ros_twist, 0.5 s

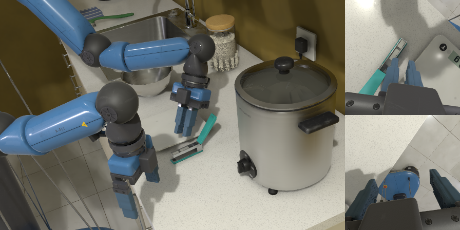R 617 -165 129, 0 0 -100, 0 -100 0, 94. L 581 133 67, -17 -47 -87, -97 25 5, 17. Camera 1003 -679 726, -40 73 -55, 91 38 -15

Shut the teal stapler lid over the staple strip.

right_twist: {linear: {x: 0.000, y: 0.000, z: 0.000}, angular: {x: 0.00, y: 0.00, z: 0.00}}
right_gripper: {position: 0.094}
left_twist: {linear: {x: 0.004, y: 0.101, z: 0.006}, angular: {x: -0.40, y: 0.57, z: 1.43}}
left_gripper: {position: 0.029}
